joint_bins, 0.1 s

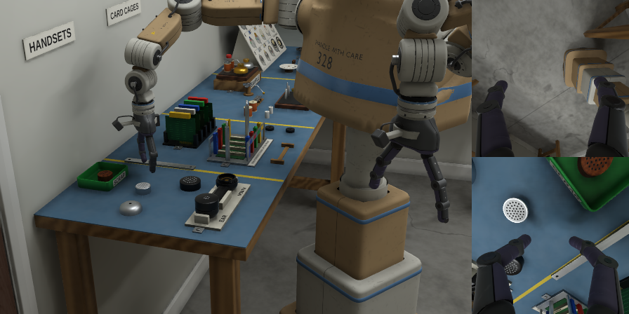R joints 94 41 -120 75 -64 10 -135, 437 -393 56, 0 0 -100, -17 -99 0, 57, tips 0 -37 146, 0 36 146. L joints -31 134 27 103 -69 32 -138, 360 434 267, 0 0 -100, 0 -100 0, 126, tips 0 75 146, 0 -74 147. Torso joints 628. Base. Camera 1124 1047 754, -52 -76 -40, -82 57 -2

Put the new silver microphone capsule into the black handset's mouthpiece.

126 117 129 116 127 132 131 116 128 128 128 128 128 128 128 128 128 128 128 128 128 255 128 128 128 128 128 128 128 128 128 128
